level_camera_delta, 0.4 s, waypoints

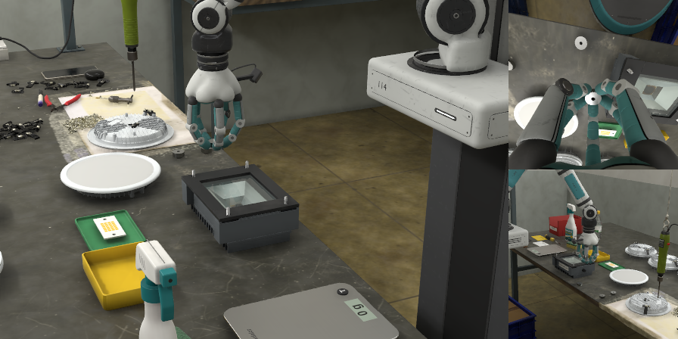R -79 603 1560, 0 100 -1, -36 -1 -93, 20, tips 0 -18 146, 18 -6 146, 11 14 146, -11 14 146, -17 -6 146. Camera 716, 0 39 92, 100 0 0

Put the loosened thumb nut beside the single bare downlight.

R477562532501574500485t500508495i487506492m496488494r505492496l512503494
